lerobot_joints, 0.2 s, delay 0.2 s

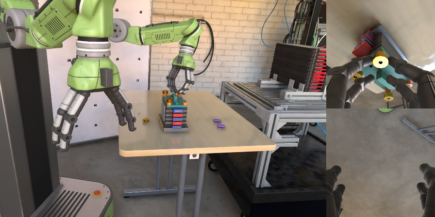R joints 34 -20 74 57 124 142 38, 410 -423 885, 0 0 -100, 61 79 0, 126, tips 18 -74 147, 18 74 147, -18 74 147, -18 -74 147. L joints 1 0 55 46 67 -136 -149, 518 140 837, -11 -26 -96, 92 -38 0, 22, tips 19 18 147, 18 -19 147, -18 -18 147, -18 17 147. Torso joints 709. Base. Camera 606 -847 1099, -14 93 -33, 98 17 5
{"right_j1.pos": 34.4, "right_j2.pos": -20.1, "right_j3.pos": 73.6, "right_j4.pos": 56.6, "right_j5.pos": 124.5, "right_j6.pos": 142.1, "right_j7.pos": 37.9, "right_grip.pos": 100, "right_thumb_x.pos": 18.4, "right_thumb_y.pos": -73.8, "right_thumb_z.pos": 146.7, "right_index_x.pos": 18.4, "right_index_y.pos": 73.7, "right_index_z.pos": 146.7, "right_middle_x.pos": -18.4, "right_middle_y.pos": 73.7, "right_middle_z.pos": 146.7, "right_ring_x.pos": -18.4, "right_ring_y.pos": -73.7, "right_ring_z.pos": 146.7, "left_j1.pos": 1.1, "left_j2.pos": -0.2, "left_j3.pos": 54.7, "left_j4.pos": 45.9, "left_j5.pos": 66.8, "left_j6.pos": -135.7, "left_j7.pos": -149.2, "left_grip.pos": 17, "left_thumb_x.pos": 18.6, "left_thumb_y.pos": 18.4, "left_thumb_z.pos": 146.7, "left_index_x.pos": 18.4, "left_index_y.pos": -19.2, "left_index_z.pos": 147.4, "left_middle_x.pos": -18.4, "left_middle_y.pos": -17.8, "left_middle_z.pos": 146.6, "left_ring_x.pos": -18.4, "left_ring_y.pos": 17.5, "left_ring_z.pos": 146.8, "t1.pos": 708.9, "forward.pos": 0.0, "left.pos": 0.0, "turn_left.pos": 0.0}

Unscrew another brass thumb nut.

{"right_j1.pos": 34.4, "right_j2.pos": -20.2, "right_j3.pos": 73.7, "right_j4.pos": 56.6, "right_j5.pos": 124.5, "right_j6.pos": 142.1, "right_j7.pos": 37.9, "right_grip.pos": 100, "right_thumb_x.pos": 18.4, "right_thumb_y.pos": -73.8, "right_thumb_z.pos": 146.7, "right_index_x.pos": 18.4, "right_index_y.pos": 73.6, "right_index_z.pos": 146.7, "right_middle_x.pos": -18.4, "right_middle_y.pos": 73.6, "right_middle_z.pos": 146.7, "right_ring_x.pos": -18.4, "right_ring_y.pos": -73.6, "right_ring_z.pos": 146.7, "left_j1.pos": 1.7, "left_j2.pos": -8.6, "left_j3.pos": 59.3, "left_j4.pos": 51.3, "left_j5.pos": 59.9, "left_j6.pos": -123.8, "left_j7.pos": -126.7, "left_grip.pos": 3, "left_thumb_x.pos": 18.5, "left_thumb_y.pos": 8.5, "left_thumb_z.pos": 142.2, "left_index_x.pos": 18.4, "left_index_y.pos": -1.8, "left_index_z.pos": 139.6, "left_middle_x.pos": -18.4, "left_middle_y.pos": -2.9, "left_middle_z.pos": 140.6, "left_ring_x.pos": -18.4, "left_ring_y.pos": 0.9, "left_ring_z.pos": 139.9, "t1.pos": 708.9, "forward.pos": 0.1, "left.pos": 0.0, "turn_left.pos": 0.0}
